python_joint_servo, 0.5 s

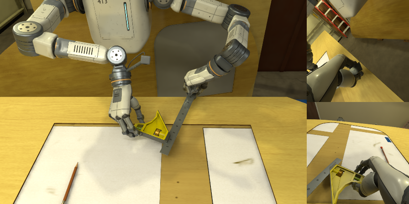R joints 86 8 -102 97 -140 72 -51, 472 117 70, 11 43 -90, 95 -30 -3, 23, tips 14 29 123, 23 68 124, 4 66 126, -10 43 56, -22 42 51. L joints 13 73 -14 102 110 -94 -93, 308 298 57, 3 0 -100, 35 94 1, 0, tips 17 -51 120, 25 -52 124, 7 -50 121, -10 -43 56, -22 -42 51. Torso joints 621. Camera 945 215 599, -74 -8 -67, -6 100 -5
right.servo_j([1.496, 0.135, -1.782, 1.695, -2.443, 1.260, -0.890])
right.gripper.move(0.023)
right.move_thumb(0.014, 0.029, 0.123)
right.move_index(0.023, 0.068, 0.124)
right.move_middle(0.004, 0.066, 0.126)
right.move_ring(-0.010, 0.043, 0.056)
right.move_little(-0.022, 0.042, 0.051)
left.servo_j([0.231, 1.279, -0.249, 1.782, 1.928, -1.642, -1.620])
left.gripper.move(0.000)
left.move_thumb(0.017, -0.051, 0.120)
left.move_index(0.025, -0.052, 0.124)
left.move_middle(0.007, -0.050, 0.121)
left.move_ring(-0.010, -0.043, 0.056)
left.move_little(-0.022, -0.042, 0.051)
torso.move(0.621)

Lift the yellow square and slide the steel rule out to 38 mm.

right.servo_j([1.429, 0.135, -1.805, 1.593, -2.505, 1.151, -0.883])
right.gripper.move(0.008)
right.move_thumb(0.020, 0.068, 0.105)
right.move_index(0.021, 0.044, 0.115)
right.move_middle(0.005, 0.044, 0.115)
right.move_little(-0.021, 0.042, 0.051)
left.servo_j([0.394, 1.149, -0.354, 1.682, 1.792, -1.728, -1.604])
left.move_thumb(0.016, -0.074, 0.107)
left.move_index(0.017, -0.027, 0.109)
left.move_middle(0.005, -0.041, 0.115)
